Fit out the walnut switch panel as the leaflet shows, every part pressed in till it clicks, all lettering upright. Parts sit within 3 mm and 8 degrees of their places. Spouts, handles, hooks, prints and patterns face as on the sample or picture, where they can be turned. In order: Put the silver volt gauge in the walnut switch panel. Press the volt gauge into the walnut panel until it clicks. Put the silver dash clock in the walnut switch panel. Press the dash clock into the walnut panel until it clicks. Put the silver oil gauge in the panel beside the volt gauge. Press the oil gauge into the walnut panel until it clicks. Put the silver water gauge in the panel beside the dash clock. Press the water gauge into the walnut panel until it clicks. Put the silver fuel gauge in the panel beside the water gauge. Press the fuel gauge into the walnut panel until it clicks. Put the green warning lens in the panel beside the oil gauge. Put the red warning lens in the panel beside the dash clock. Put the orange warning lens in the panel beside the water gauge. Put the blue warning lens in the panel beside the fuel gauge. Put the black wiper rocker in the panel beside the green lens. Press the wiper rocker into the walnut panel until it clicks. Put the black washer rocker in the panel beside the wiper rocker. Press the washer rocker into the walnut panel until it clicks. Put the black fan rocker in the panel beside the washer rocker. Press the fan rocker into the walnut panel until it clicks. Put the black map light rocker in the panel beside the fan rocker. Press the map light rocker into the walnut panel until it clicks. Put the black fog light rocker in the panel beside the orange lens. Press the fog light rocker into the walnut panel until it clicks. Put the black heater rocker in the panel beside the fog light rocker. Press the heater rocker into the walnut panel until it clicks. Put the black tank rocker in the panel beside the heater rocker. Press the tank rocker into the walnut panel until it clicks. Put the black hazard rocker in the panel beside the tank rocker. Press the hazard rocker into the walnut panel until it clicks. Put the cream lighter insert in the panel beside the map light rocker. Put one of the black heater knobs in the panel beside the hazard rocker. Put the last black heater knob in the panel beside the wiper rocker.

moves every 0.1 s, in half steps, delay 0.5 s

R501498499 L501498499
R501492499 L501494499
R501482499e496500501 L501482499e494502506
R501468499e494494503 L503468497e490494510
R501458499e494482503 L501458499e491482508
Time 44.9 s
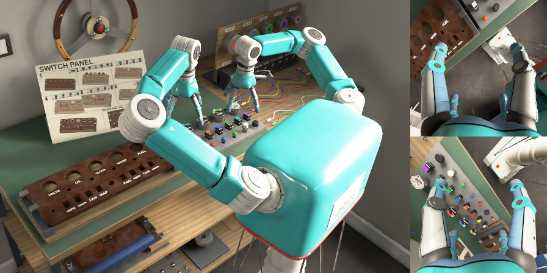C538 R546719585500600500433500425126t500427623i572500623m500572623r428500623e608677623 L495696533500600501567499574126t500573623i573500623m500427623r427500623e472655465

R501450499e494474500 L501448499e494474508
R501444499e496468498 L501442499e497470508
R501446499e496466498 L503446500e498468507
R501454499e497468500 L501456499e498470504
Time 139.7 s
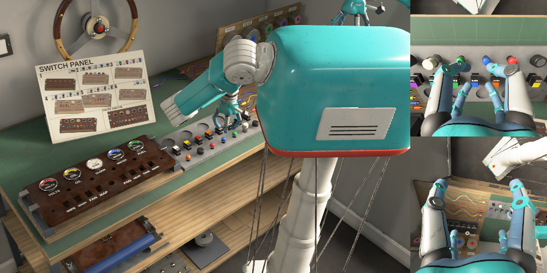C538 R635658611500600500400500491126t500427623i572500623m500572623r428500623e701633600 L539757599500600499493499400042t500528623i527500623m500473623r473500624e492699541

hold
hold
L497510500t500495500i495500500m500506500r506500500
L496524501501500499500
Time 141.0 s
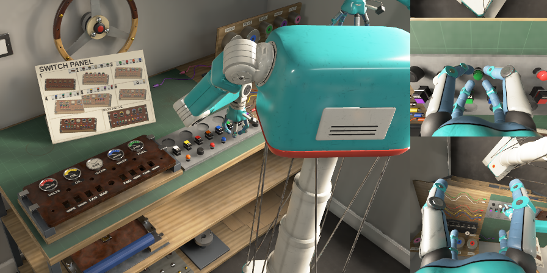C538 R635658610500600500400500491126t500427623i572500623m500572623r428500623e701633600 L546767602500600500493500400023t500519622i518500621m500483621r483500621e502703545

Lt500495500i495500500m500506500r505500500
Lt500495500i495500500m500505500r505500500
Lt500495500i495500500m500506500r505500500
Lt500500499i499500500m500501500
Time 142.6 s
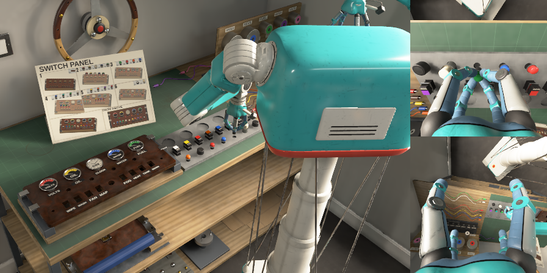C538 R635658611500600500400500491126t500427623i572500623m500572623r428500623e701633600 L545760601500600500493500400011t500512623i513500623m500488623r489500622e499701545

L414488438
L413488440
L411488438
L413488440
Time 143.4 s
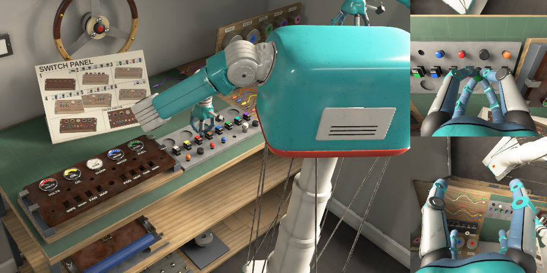C538 R635658610500600500400500491126t500427623i572500623m500572623r428500623e701633600 L509749577501600500493501400011t500512623i513500623m500488623r489500622e470687516

L413498440
L411498438
L411498438499500499500
L413498440
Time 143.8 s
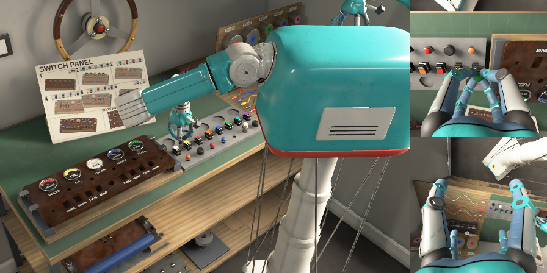C538 R635658610500600500400500491126t500427623i572500623m500572623r428500623e701633600 L490747563501600501493501400011t500512623i513500623m500488623r489500622e462671500

L413498440
L413498440
L413498440
L413500440
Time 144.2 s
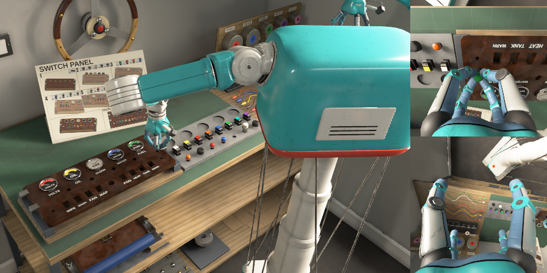C538 R635658610500600500400500491126t500427623i572500623m500572623r428500623e701633600 L470747550500600501493501400011t500512623i513500623m500488623r489500622e458654489

L411500438
L411498438i484501491m501517490r514501492
L410498440
L411498441
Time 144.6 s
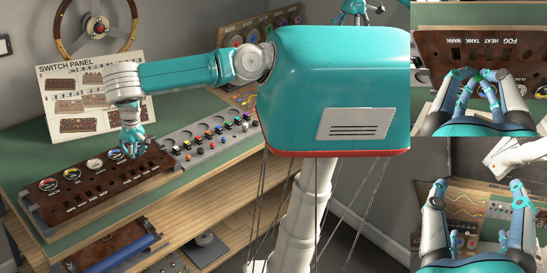C538 R635658610500600500400500491126t500427623i572500623m500572623r428500623e701633600 L450746537501600500493500400011t500512623i513500623m500488623r489500622e459643484

L411498441
L412500442
L428510453
L446518463
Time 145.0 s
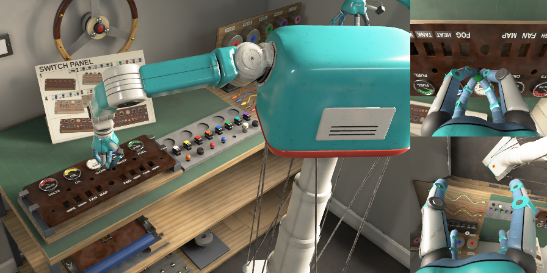C538 R635658610500600500400500491126t500427623i572500623m500572623r428500623e701633600 L431746523501600500493500400011t500512623i513500623m500488623r489500622e460643479

L472514479
L492506491
hold
L500498500500500503500
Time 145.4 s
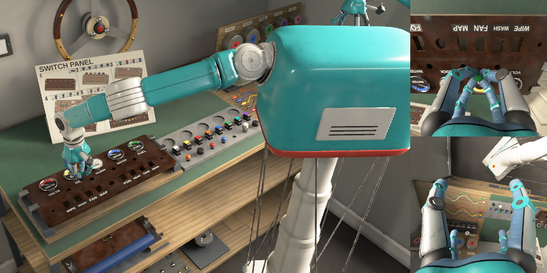C538 R635658610500600500400500491126t500427623i572500623m500572623r428500623e701633600 L411747510502600500493500400011t500512623i513500623m500488623r488500622e462652479

hold
hold
L499504499
L497510500503500500500
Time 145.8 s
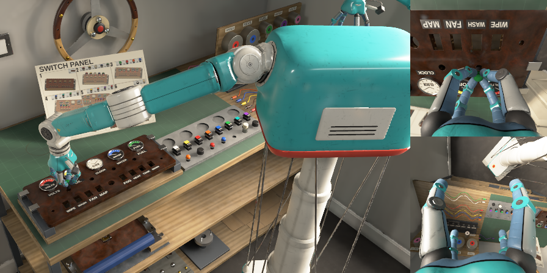C538 R634658610500600500400500491126t500427623i572500623m500572623r428500623e701633600 L404750505502600500493500400011t500512623i513500623m500488623r488500622e462659482

L499512501
L500510500501500499500
L499508499
L500510500i485501492m501517490r513501493
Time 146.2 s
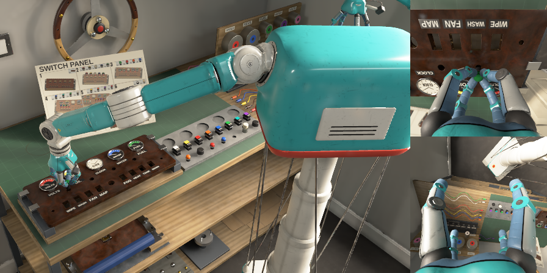C538 R635658610500600500400500491126t500427623i572500623m500572623r428500623e701633600 L404750505500600500493500400011t500512623i513500623m500488623r488500622e462659482

hold
hold
L500500500i485501492m501517490r513501493
L500484500i485501491m501517490r514501492
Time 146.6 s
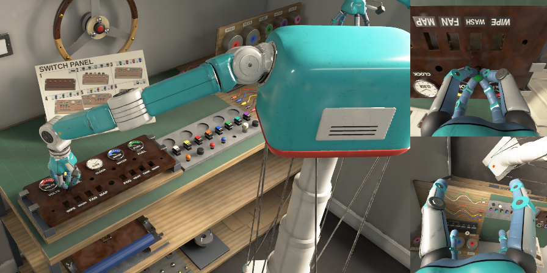C538 R635658610500600500400500491126t500427623i572500623m500572623r428500623e701633600 L404753505501600501493501400011t500512623i512500622m500488623r489500622e462662483

L500478500i485501491m501517490r514501492
L500482500i485501492m501517490r514501493
Li485501492m501517490r514501493
L499498499i485501492m501517490r514502493
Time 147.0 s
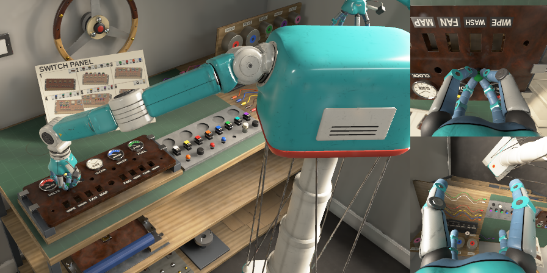C538 R635658610500600500400500491126t500427623i572500623m500572623r428500623e701633600 L404754505501600501493501400011t500512623i513500623m500488623r488500622e462663484

L500500497i485502492m501517490r514502492
Li485502492m501517490r514502492
Li485502492m501517490r514502492
Li485502492m501517491r514502493
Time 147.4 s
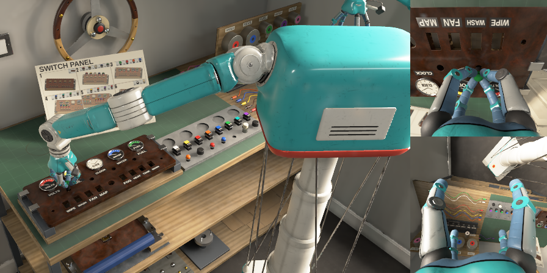C538 R635658610500600500400500491126t500427623i572500623m500572623r428500623e701633600 L404751505501600501493501400011t500512623i513500622m500488623r488500622e462661483

Li485502492m501517491r514502493
L503500497i485502492m501517490r514502493
L504504496500500503500i485502492m501517490r514502493
L503506497i485502492m501517490r514502492
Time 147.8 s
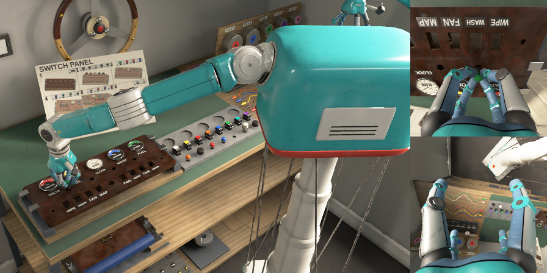C538 R635658610500600500400500491126t500427623i572500623m500572623r428500623e701633600 L404751505501600501493501400011t500512623i513500622m500488623r488500622e462661483

L500506500i485502492m501517490r514502492
L500508500i485502492m501517490r514502492
L500512500i485502492m501517490r514502493
Li485502492m501517490r514502493
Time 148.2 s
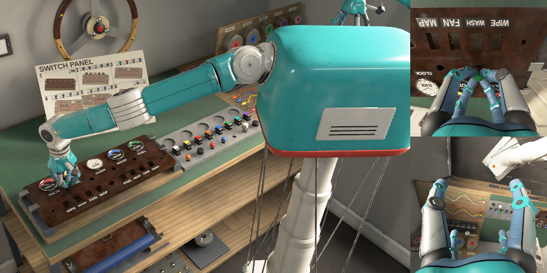C538 R635658610500600500400500491126t500427623i572500623m500572623r428500623e701633600 L404752505501600501493501400011t500512623i513500622m500488623r488500623e462661483

L501500499i485502492m501517490r514502493
Li485502492m501517490r514502492
Li485502492m501517490r514502492
L500500500t500486492i481502489m501520487r518502490
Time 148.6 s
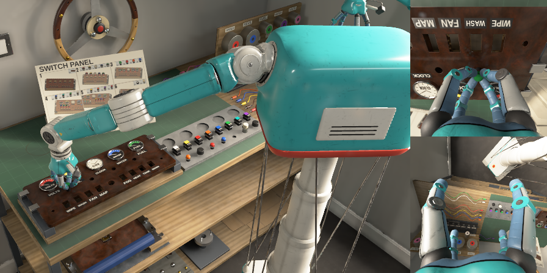C538 R635658610500600500400500491126t500427623i572500623m500572623r428500623e701633600 L405753505500600501493501400011t500512623i513500623m500488623r488500623e462662482

L499508499t500479486i472502480m501529477r527502481
L500518497t500477484i469502477m501532474r530502478
L500520500i469502477m501532474r530502477
L499520499i470502477m501532474r529502477
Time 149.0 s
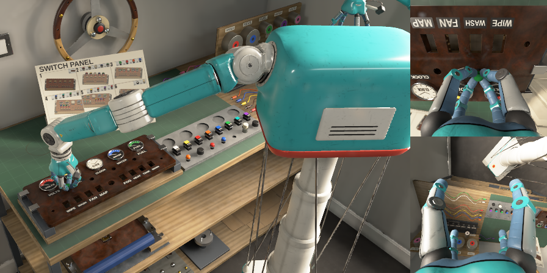C538 R635658610500600500400500491126t500427623i572500623m500572623r428500623e701633600 L405754505500600501493501400011t500512623i513500623m500488623r488500623e463663483

L501526499i470502477m501531474r529502478
L500530497i469500476m500531475r530500476
L500532497
L500528497
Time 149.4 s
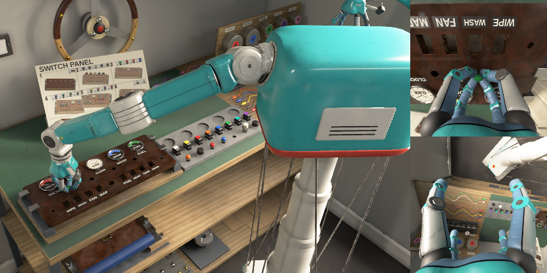C538 R635658610500600500400500491126t500427623i572500623m500572623r428500623e701633600 L404757505500600501493501400010t500512622i512500622m500489623r489500622e463665484

L500518497
L493506498
hold
L494506500
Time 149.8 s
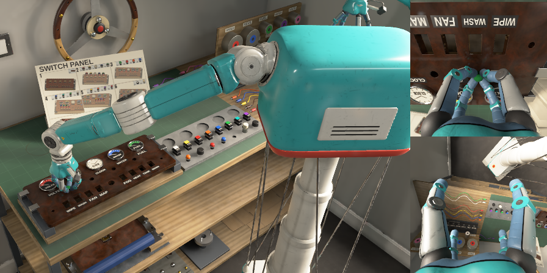C538 R636658610499600500400499491126t500427623i572500623m500572623r428500623e701633600 L405757505499600502493502400010t500512622i512500622m500489622r489500622e463667486

hold
hold
L496504498
L496502498
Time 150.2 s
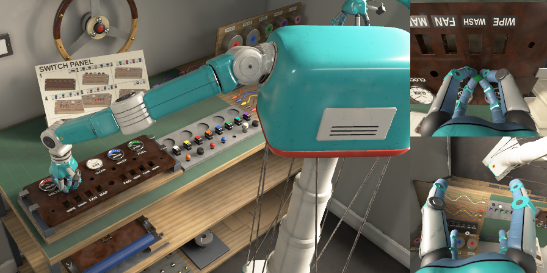C538 R635658610499600500400499491126t500427623i572500623m500572623r428500623e701633600 L404757505501600502493502400010t500512622i512500622m500489622r489500622e463666485

L499500499
hold
L499498499
L500496500501500501500
L500494500
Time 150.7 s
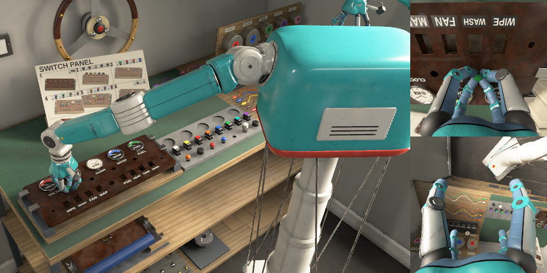C538 R635658610499600500400499491126t500427623i572500623m500572623r428500623e701633600 L404757505500600501493501400010t500512622i512500622m500489622r489500622e463666485

hold
hold
Lt500479486i470500478m500530477r529500478
Lt500489494i484500491m500516491r515500491
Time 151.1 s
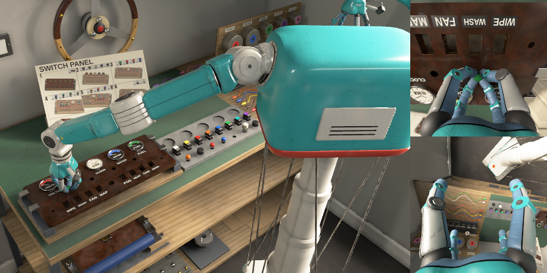C538 R635658610500600500400500491126t500427623i572500623m500572623r428500623e701633600 L404757505500600501493501400010t500512622i512500622m500489622r489500622e463666485

L500496500t500501500i499500500m500501500r501500500
L500498500t500502500i501500500m500499500r499500500
L500494500t500502500i502500500m500498500r498500500
L507478504t500503499i503500499m500497499r497500499
L518460510t500505499i506500499m500493499r493500499
L547464527t500505500i505500500m500494500r494500500
L575480544m500495501r495500501
L588492552i502500501
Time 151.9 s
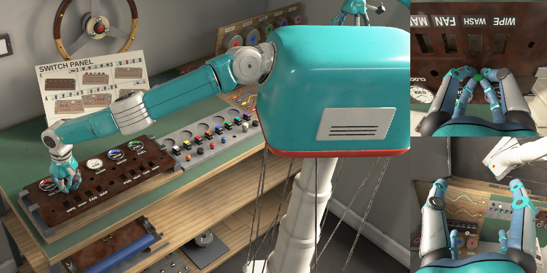C538 R635658610500600500400500491126t500427623i572500623m500572623r428500623e701633600 L404757505500600502493502400015t500515623i515500623m500487623r487500623e463665484

L589498553
L589500553e491468508
L586500553
L588498555
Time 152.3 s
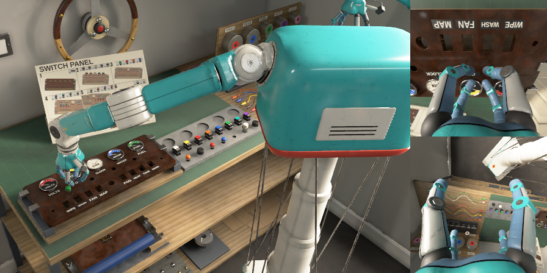C538 R635658610500600500400500491126t500427623i572500623m500572623r428500623e701633600 L411750510499600502493502400025t500520622i519500622m500481623r481500622e463657479

L588498555499500499500
L586498553
L583498553
L583498553
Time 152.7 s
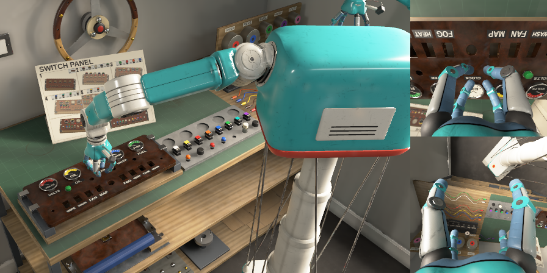C538 R635658610500600500400500491126t500427623i572500623m500572623r428500623e701633600 L430750522499600502493502400028t500521623i520500623m500480623r480500623e462648477

L585498555
L585498555
L583498553
L585498552
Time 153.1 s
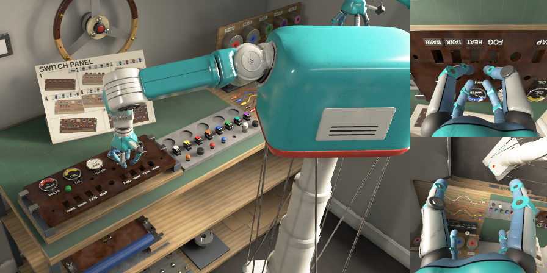C538 R635658610500600500400500491126t500427623i572500623m500572623r428500623e701633600 L449750534499600501492501400028t500521623i520500623m500480623r480500623e460646481

L585498552
L585500555
L585502555
L583506553
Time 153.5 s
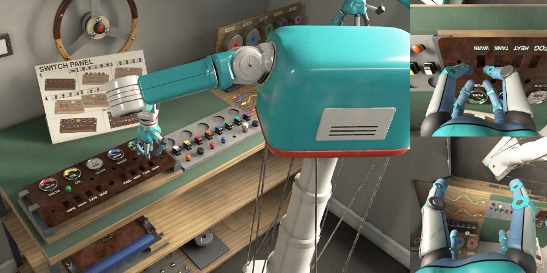C538 R635658610500600500400500491126t500427623i572500623m500572623r428500623e701633600 L468750547499600501493501400028t500521623i520500623m500480623r480500623e459654486

L583510553
L583514553
L583516553
L583518553
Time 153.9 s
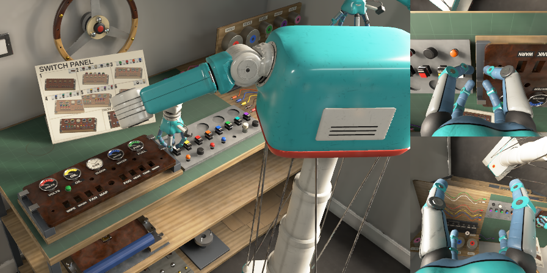C538 R635658610500600500400500491126t500427623i572500623m500572623r428500623e701633600 L487751559499600501493501400028t500521623i520500623m500480623r480500623e461668494

L579522552
L564528541
L546528528500500500500
L524518513
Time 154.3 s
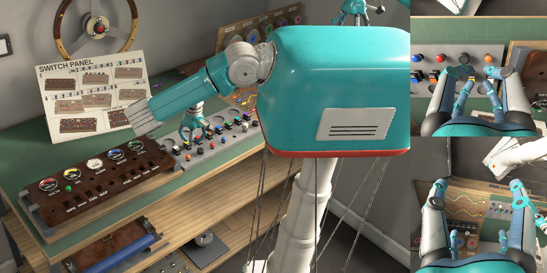C538 R635658610500600500400500491126t500427623i572500623m500572623r428500623e701633600 L505754571500600501493501400028t500521623i520500623m500480623r480500623e468684507

L508508503
hold
hold
hold
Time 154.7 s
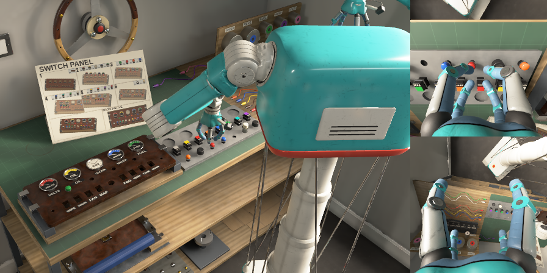C538 R635658611500600500400500491126t500427623i572500623m500572623r428500623e701633600 L521760581499600500493500400028t500521623i520500623m500480623r480500623e479696521

L499510499
L499524501499500499500
L500526500
L500520500
L500512497
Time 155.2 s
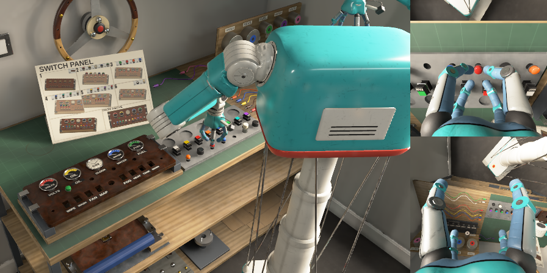C538 R635658610500600500400500491126t500427623i572500623m500572623r428500623e701633600 L523762583499600500493500400028t500521623i520500623m500480623r480500623e482698523

hold
hold
hold
L500498500t500496500i495500500m500505500r504500500
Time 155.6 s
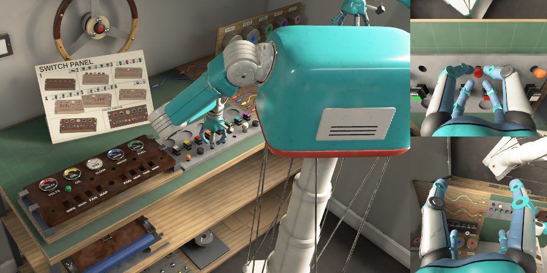C538 R635658610500600500400500491126t500427623i572500623m500572623r428500623e701633600 L523766583500600500493500400028t500521623i520500623m500480623r480500623e484699523

L501500501
Lt500496500i495500500m500506500r505500500
Lt500496500i495500500m500506500r505500500
Lt500496500i495500500m500506500r505500500
Lt500496500i495500500m500506500r505500500
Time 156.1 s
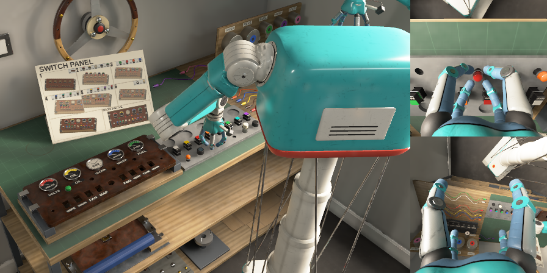C538 R635658610500600500400500491126t500427623i572500623m500572623r428500623e701633600 L523768583500600500493500400028t500521623i520500623m500480623r480500623e484700523

Lt500499500i498500499m500503499r501500499
L500496497t500495497i492500495m500509495r507500496
L500490497t500491495i486500492m500515491r513500492
L499478499t500489493i483500490m500517489r516500490
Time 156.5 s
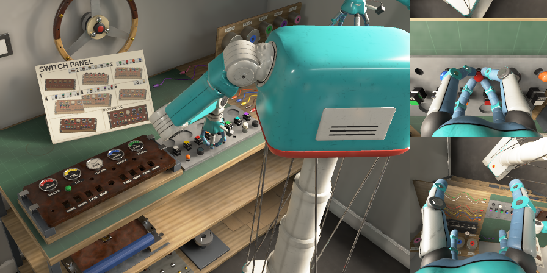C538 R635658610500600500400500491126t500427623i572500623m500572623r428500623e701633600 L523768583500600500493500400016t500515623i515500623m500486624r485500623e484700523

L496458496t500489494i484500491r516500491
L489442491r515500492
L467434476i486500493r513500494
L442436462r513500493
